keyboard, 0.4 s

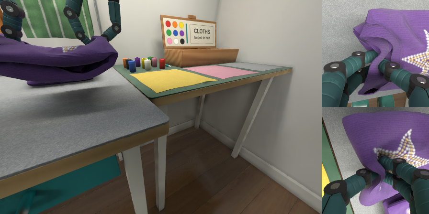R -139 -4 289, -18 98 -9, -89 -21 -41, 0, tips 0 -2 145, 12 12 145, -12 13 146. L -271 -5 229, 19 98 10, 88 -21 42, 0, tips 0 10 145, 12 -4 146, -12 -4 147. Base. Head -15 28. Camera 890, 0 47 88, 100 0 0

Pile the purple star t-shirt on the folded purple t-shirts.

B 21 -5 -9.2
